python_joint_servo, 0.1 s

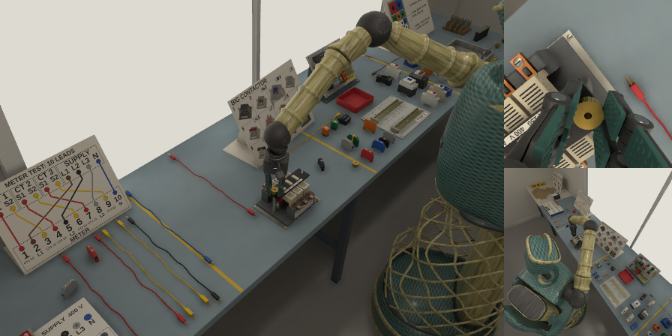R joints 121 -16 49 74 -41 -59 143, 717 321 137, 0 0 -100, 98 19 0, 24. Torso joints 631. Base. Camera 400 1469 1298, 25 -70 -67, -94 -33 0
arm.servo_j([2.104, -0.276, 0.856, 1.291, -0.709, -1.035, 2.500])
arm.gripper.move(0.024)
torso.move(0.631)
base.move(0.000, 0.000, 0.000)

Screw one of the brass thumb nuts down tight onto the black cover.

arm.servo_j([2.106, -0.275, 0.860, 1.292, -0.710, -1.038, 2.493])
arm.gripper.move(0.034)
